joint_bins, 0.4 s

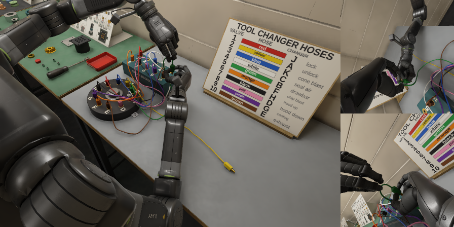R joints 23 10 -28 102 26 -25 85, 553 31 163, 31 95 0, 95 -31 0, 3, tips 20 33 106, 20 58 108, 7 45 63, -10 43 56, -22 42 51. L joints 92 29 -74 81 109 -70 -64, 530 31 231, 33 -11 -94, 31 95 0, 26, tips 16 -26 124, 23 -67 125, 7 -68 125, -10 -40 66, -21 -39 60. Torso joints 314. Base. Camera 17 -406 645, 53 43 -73, 64 -77 0

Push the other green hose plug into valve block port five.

128 128 128 128 128 128 128 0 128 128 128 128 128 128 128 128 128 128 128 128 128 128 128 119 123 126 122 122 134 122 71 127 127 129 128 128 128 128 128 128 128 128 128 128 128 128 128 128 128 128
